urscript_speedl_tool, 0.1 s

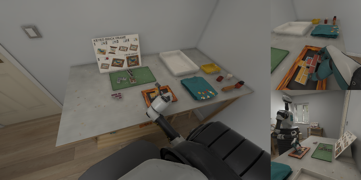R 202 612 461, -18 76 62, 96 0 28, 49, tips 15 3 125, 15 90 125, 6 45 62, -10 42 56, -22 42 51. Base. Camera 663, 1 77 64, 100 -1 0

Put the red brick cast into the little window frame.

speedl(in_tool([-0.009, 0.001, 0.014, 0.00, 0.00, 0.00]), a=5)
rq_move(166)
set_thumb([0.000, 0.000, 0.000])
set_index([0.000, 0.000, 0.000])
set_middle([0.000, 0.000, 0.000])
set_ring([0.000, 0.000, 0.000])
set_little([0.000, 0.000, 0.000])
set_base([0.000, 0.000, 0.00])
